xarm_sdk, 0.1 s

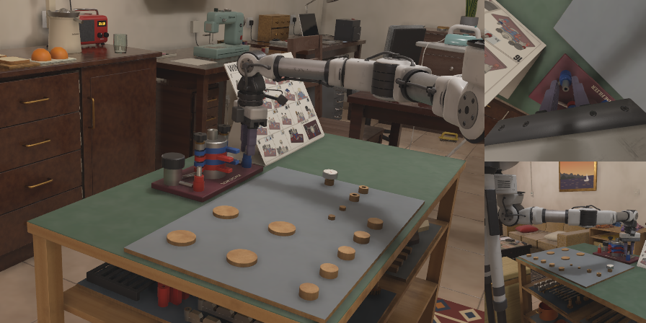R 887 -162 65, 0 0 -100, -91 42 0, 26. Base. Camera -31 969 497, 61 -73 -31, -76 -65 6
arm.set_servo_cartesian([887.5, -162.3, 64.7, 179.9, -0.3, -114.9])
arm.set_gripper_position(199)
base.move(0.0, 0.0, 0.0)

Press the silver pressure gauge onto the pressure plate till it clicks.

arm.set_servo_cartesian([887.5, -161.9, 64.7, 179.9, -0.3, -114.9])
